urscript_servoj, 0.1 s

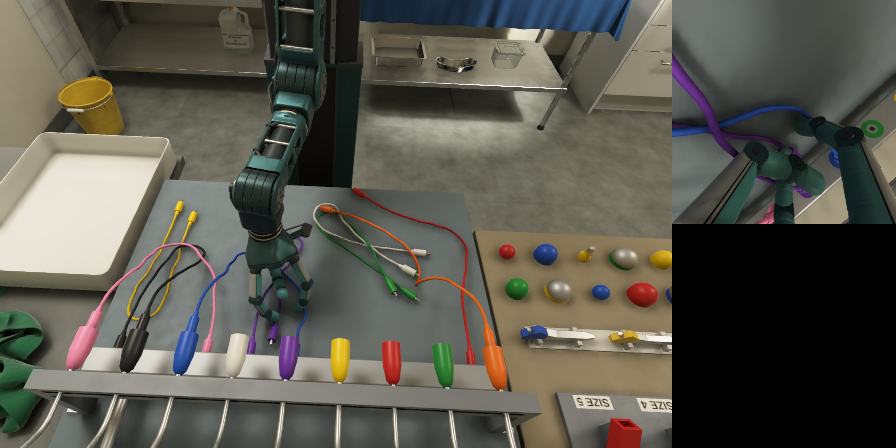R joints 9 3 89 -2 -95 -32, 470 -20 869, 56 23 -79, 73 31 61, 36, tips 0 30 106, 20 12 152, -23 13 153. Torso joints 824. Base. Camera 780 68 1526, -61 0 -79, -3 100 3
servoj([0.1601, 0.0547, 1.5584, -0.0292, -1.6497, -0.5514])
rq_move(193)
set_thumb([0.000, 0.030, 0.106])
set_index([0.020, 0.012, 0.152])
set_middle([-0.023, 0.013, 0.153])
set_torso([0.824])
set_base([0.000, 0.000, 0.0000])

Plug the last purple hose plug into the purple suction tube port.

servoj([0.1672, 0.0176, 1.5961, -0.0293, -1.6598, -0.5559])
rq_move(196)
set_index([0.020, 0.011, 0.152])
set_middle([-0.019, 0.011, 0.152])
set_base([0.000, 0.000, 0.0002])
